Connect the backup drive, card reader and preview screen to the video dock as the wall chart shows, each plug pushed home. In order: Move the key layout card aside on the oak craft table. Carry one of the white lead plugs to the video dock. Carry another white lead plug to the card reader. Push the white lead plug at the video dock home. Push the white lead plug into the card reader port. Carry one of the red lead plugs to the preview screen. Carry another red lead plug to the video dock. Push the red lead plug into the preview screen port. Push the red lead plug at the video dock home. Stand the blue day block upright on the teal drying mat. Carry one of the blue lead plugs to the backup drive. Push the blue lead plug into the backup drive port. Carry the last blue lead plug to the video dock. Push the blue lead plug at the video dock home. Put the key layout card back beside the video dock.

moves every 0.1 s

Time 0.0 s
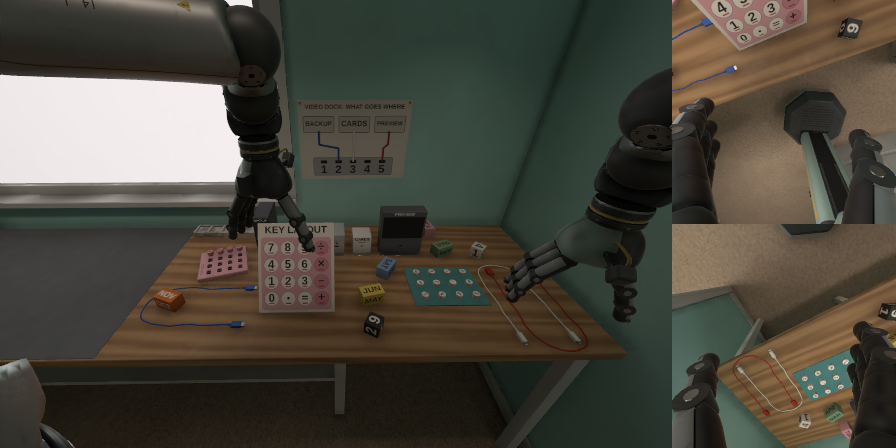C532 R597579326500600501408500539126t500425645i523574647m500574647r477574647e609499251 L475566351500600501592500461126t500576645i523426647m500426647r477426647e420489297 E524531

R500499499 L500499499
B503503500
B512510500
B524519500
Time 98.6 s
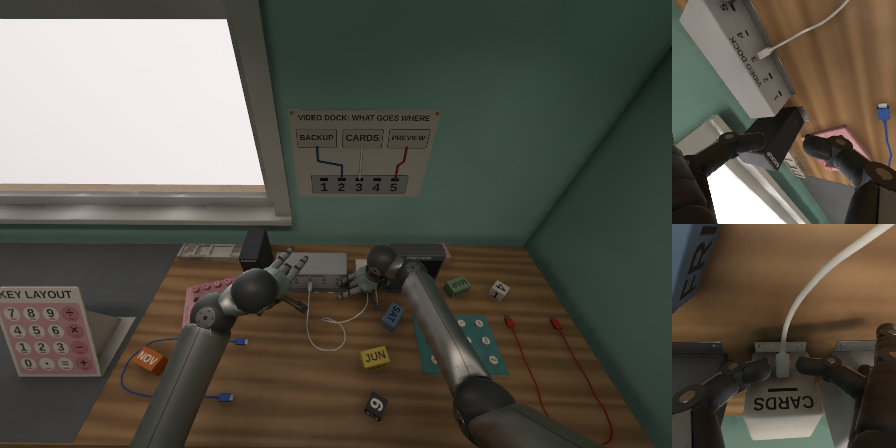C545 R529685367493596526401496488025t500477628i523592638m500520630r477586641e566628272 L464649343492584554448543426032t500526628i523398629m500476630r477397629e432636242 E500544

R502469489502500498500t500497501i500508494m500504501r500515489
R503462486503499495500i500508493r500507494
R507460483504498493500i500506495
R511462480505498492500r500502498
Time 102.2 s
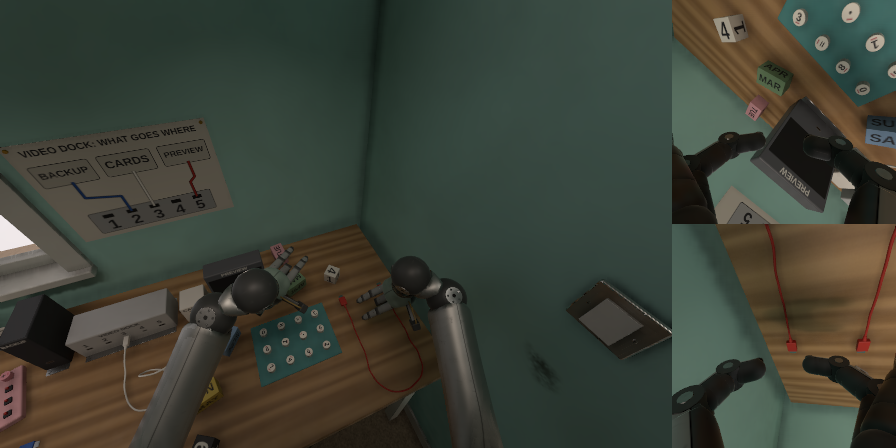C545 R547663346509594533405518475032t500474629i523602629m500524631r477602629e562636250 L464650343492584554448543426032t500526628i523398629m500476630r477397629e433636242 E500544

hold
hold
R498497505500499499500
R497496512500498497500
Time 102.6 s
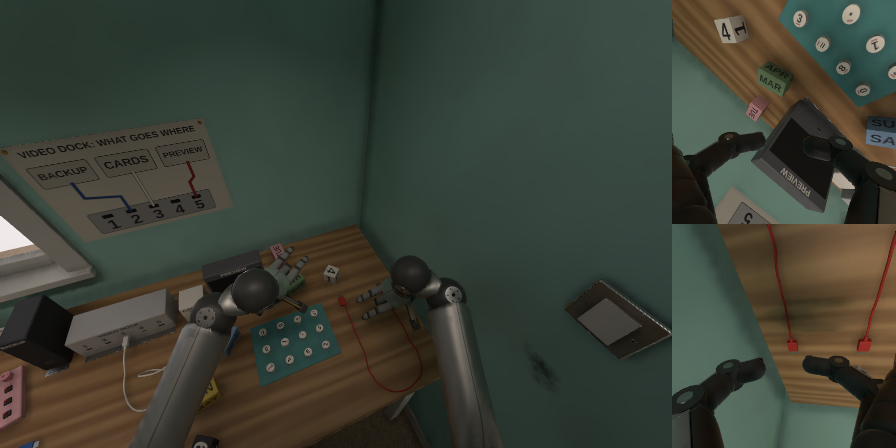C545 R547663347509594533405518474032t500474629i523602629m500524631r477602629e561636251 L464649343492584554448543426032t500526628i523398629m500476630r477397629e432636242 E500544

R495494522500495495500
R494493530499493495500
R492499534498491497500
R491508533496490500500
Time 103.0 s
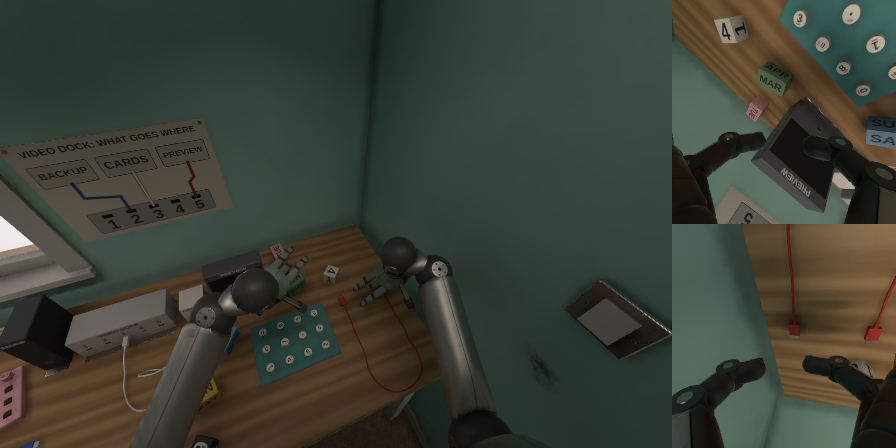C545 R544661359512594533410524465032t500474629i523602629m500524631r477602629e563631265 L464650343492584554448543426032t500526628i523398629m500476630r477397629e432636242 E500544

R493521527494489506500
R495532520493489513500
R496536513494491515500
R497535508494493515500
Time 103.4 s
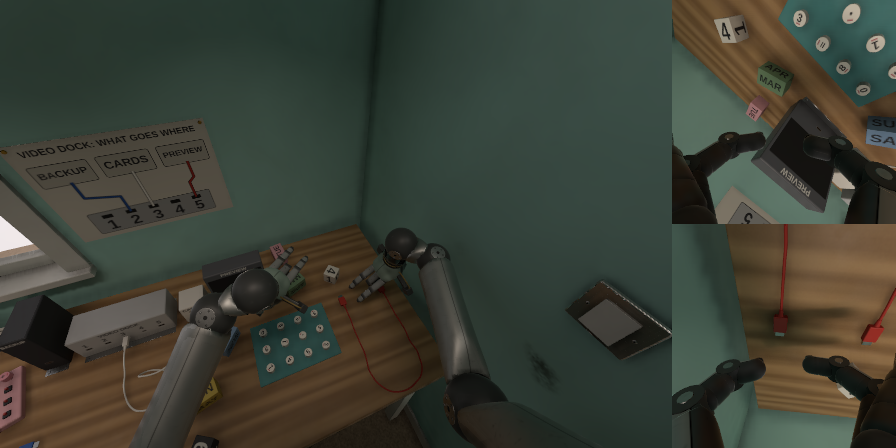C545 R540674369494597523414506449032t500474629i523602629m500524631r477602629e563626275 L464649343492584554448543426032t500526628i523398629m500476630r477397629e432636242 E500544

R499525504496495512500
R499515502498497508500
R500507500499498504500
hold
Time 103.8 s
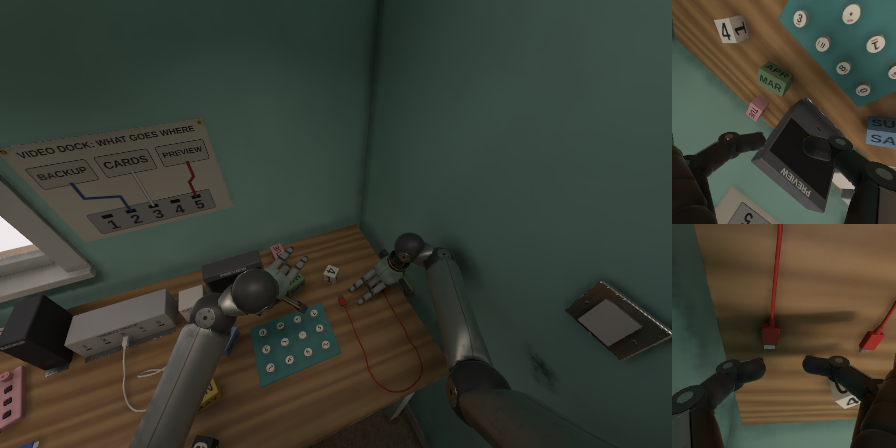C545 R539682371480596518417493445032t500474629i523602629m500524631r477602629e564624278 L464649343492584554448543426032t500526628i523398629m500476630r477397629e432636242 E500544

R500500499
hold
R500499499
R500499499
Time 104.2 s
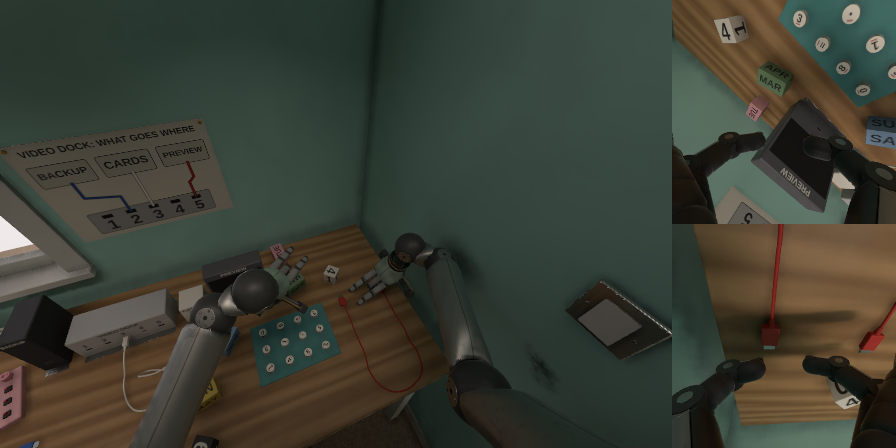C545 R539683371480596518417493445032t500474629i523602629m500524631r477602629e564624278 L464649343492584554448543426032t500526628i523398629m500476630r477397629e432636242 E500544

R501503499
R503507500
R504512501
R505517502
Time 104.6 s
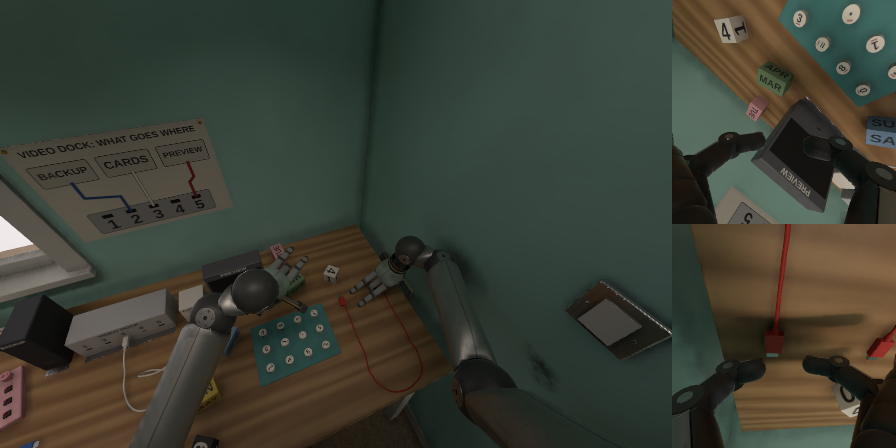C545 R540686371480596518417493445032t500474629i523602629m500524631r477602629e567624279 L464649343492584554448543426032t500526628i523398629m500476630r477397629e432636242 E500544

R504518501
R503517500
R502513500
R501509499
